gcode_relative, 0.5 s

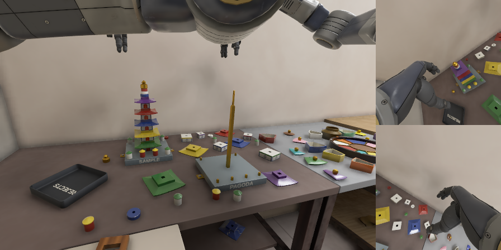R 595 -69 405, 0 0 -100, 100 -1 0, 87, tips 15 -5 124, 24 95 126, 6 99 125, -10 40 67, -21 39 60. L 475 350 402, 0 0 -100, -100 2 0, 87, tips 15 5 124, 24 -95 126, 6 -99 125, -10 -40 66, -22 -39 59. Camera -125 319 334, 92 -27 -29, -28 -96 1

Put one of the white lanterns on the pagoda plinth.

T1 G91 G1 X-15.5 Y-38.0 Z-89.8 A0.0 B0.0 C-6.8 S42.6
T1 M100 (thumb) 0.0 20.6 0.2
T1 M100 (index) -0.1 -17.6 0.0
T1 M100 (middle) -0.1 -18.2 0.0
T2 G91 G1 X-32.9 Y-18.5 Z-51.0 A0.0 B0.0 C-17.2 S42.8
T2 M100 (thumb) -0.1 -20.5 0.2
T2 M100 (index) -0.1 18.2 0.0
T2 M100 (middle) -0.1 18.2 0.0
